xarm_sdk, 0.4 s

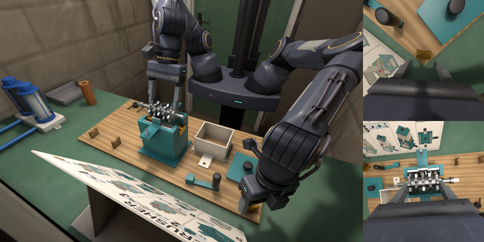R 535 -122 211, 35 0 -94, 0 -100 0, 79. L 652 215 61, 0 0 -100, -64 77 0, 69. Camera 917 147 513, -68 -37 -63, -46 89 -2
right.set_servo_cartesian([535.0, -122.4, 211.3, -179.8, -20.2, -0.2])
right.set_gripper_position(608)
left.set_servo_cartesian([652.4, 215.0, 60.8, 179.9, -0.1, -140.5])
left.set_gripper_position(535)

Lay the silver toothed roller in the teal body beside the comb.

right.set_servo_cartesian([534.8, -122.0, 194.1, -179.8, -20.4, -0.2])
right.set_gripper_position(531)
left.set_servo_cartesian([652.1, 215.2, 60.8, 179.9, -0.1, -140.5])
